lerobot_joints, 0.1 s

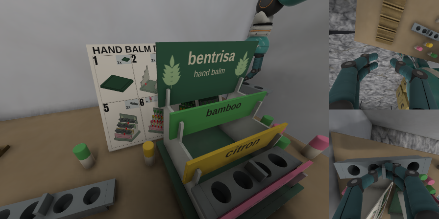R joints 74 94 -83 81 -74 70 -3, 425 -560 149, 0 1 -100, -100 -7 0, 2, tips 0 -10 145, 12 8 146, -12 8 146. L joints 101 119 -74 129 -64 96 -54, 270 399 342, 0 1 -100, 3 -100 -1, 26, tips 0 22 145, 12 -21 146, -12 -21 147. Torso joints 478. Base. Head -30 33. Camera 185 -44 292, 73 -42 -55, -50 -87 0
{"right_j1.pos": 74.1, "right_j2.pos": 93.9, "right_j3.pos": -83.3, "right_j4.pos": 80.9, "right_j5.pos": -74.5, "right_j6.pos": 70.4, "right_j7.pos": -2.8, "right_grip.pos": 1, "right_thumb_x.pos": 0.0, "right_thumb_y.pos": -10.5, "right_thumb_z.pos": 144.8, "right_index_x.pos": 11.5, "right_index_y.pos": 8.3, "right_index_z.pos": 146.4, "right_middle_x.pos": -11.5, "right_middle_y.pos": 8.2, "right_middle_z.pos": 146.4, "left_j1.pos": 101.5, "left_j2.pos": 118.6, "left_j3.pos": -73.6, "left_j4.pos": 129.3, "left_j5.pos": -64.2, "left_j6.pos": 95.8, "left_j7.pos": -53.7, "left_grip.pos": 21, "left_thumb_x.pos": 0.0, "left_thumb_y.pos": 22.0, "left_thumb_z.pos": 145.1, "left_index_x.pos": 11.5, "left_index_y.pos": -21.3, "left_index_z.pos": 146.3, "left_middle_x.pos": -11.5, "left_middle_y.pos": -21.2, "left_middle_z.pos": 146.6, "t1.pos": 478.2, "forward.pos": 0.0, "left.pos": 0.0, "turn_left.pos": 0.0, "pan.pos": -29.9, "tilt.pos": 33.2}

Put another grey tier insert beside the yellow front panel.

{"right_j1.pos": 74.2, "right_j2.pos": 94.1, "right_j3.pos": -83.3, "right_j4.pos": 81.3, "right_j5.pos": -74.6, "right_j6.pos": 70.5, "right_j7.pos": -2.5, "right_grip.pos": 0, "right_thumb_x.pos": 0.0, "right_thumb_y.pos": 9.9, "right_thumb_z.pos": 133.9, "right_index_x.pos": 11.5, "right_index_y.pos": -6.9, "right_index_z.pos": 138.5, "right_middle_x.pos": -11.5, "right_middle_y.pos": -7.1, "right_middle_z.pos": 138.5, "left_j1.pos": 101.4, "left_j2.pos": 118.9, "left_j3.pos": -73.7, "left_j4.pos": 129.2, "left_j5.pos": -64.2, "left_j6.pos": 95.7, "left_j7.pos": -54.1, "left_grip.pos": 21, "left_thumb_x.pos": 0.0, "left_thumb_y.pos": 22.1, "left_thumb_z.pos": 145.1, "left_index_x.pos": 11.5, "left_index_y.pos": -21.2, "left_index_z.pos": 146.3, "left_middle_x.pos": -11.5, "left_middle_y.pos": -22.0, "left_middle_z.pos": 146.5, "t1.pos": 478.2, "forward.pos": -1.6, "left.pos": 1.7, "turn_left.pos": -0.5, "pan.pos": -29.9, "tilt.pos": 33.2}
